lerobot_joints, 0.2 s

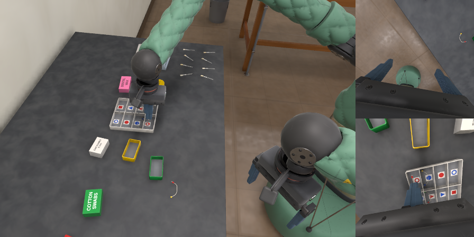R joints -54 133 41 91 114 -70 -25, 844 -425 54, 0 0 -100, 81 -59 0, 0. L joints 104 30 -89 95 102 -97 66, 789 44 186, 0 0 -100, 0 -100 0, 110. Torso joints 520. Camera 1123 148 721, -39 -56 -73, -84 53 4
{"right_j1.pos": -53.9, "right_j2.pos": 133.0, "right_j3.pos": 40.8, "right_j4.pos": 90.7, "right_j5.pos": 114.4, "right_j6.pos": -69.9, "right_j7.pos": -24.7, "right_grip.pos": 0, "left_j1.pos": 103.6, "left_j2.pos": 30.3, "left_j3.pos": -88.7, "left_j4.pos": 95.4, "left_j5.pos": 102.1, "left_j6.pos": -96.7, "left_j7.pos": 66.0, "left_grip.pos": 100, "t1.pos": 519.7}

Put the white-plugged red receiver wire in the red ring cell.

{"right_j1.pos": -54.7, "right_j2.pos": 133.0, "right_j3.pos": 40.4, "right_j4.pos": 91.4, "right_j5.pos": 113.8, "right_j6.pos": -68.6, "right_j7.pos": -23.9, "right_grip.pos": 0, "left_j1.pos": 103.6, "left_j2.pos": 30.3, "left_j3.pos": -88.7, "left_j4.pos": 95.4, "left_j5.pos": 102.1, "left_j6.pos": -96.7, "left_j7.pos": 66.0, "left_grip.pos": 100, "t1.pos": 519.7}
